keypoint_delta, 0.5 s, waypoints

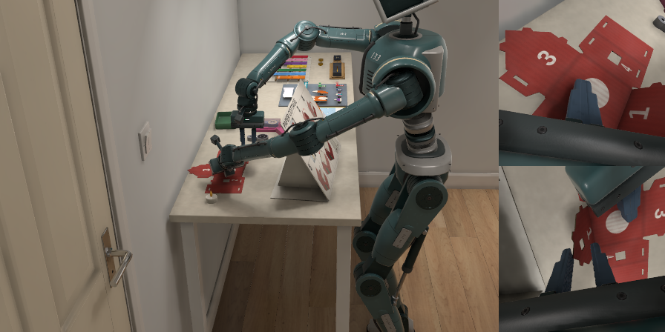R -50 930 2015, -2 100 1, -99 -2 11, 25. L -142 1014 2008, -17 60 78, 95 -11 29, 0. Base. Camera 1871, -2 45 89, 100 5 0

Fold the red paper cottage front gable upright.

R478520503499499500499499500 L500505500502502499502502499 B500500500
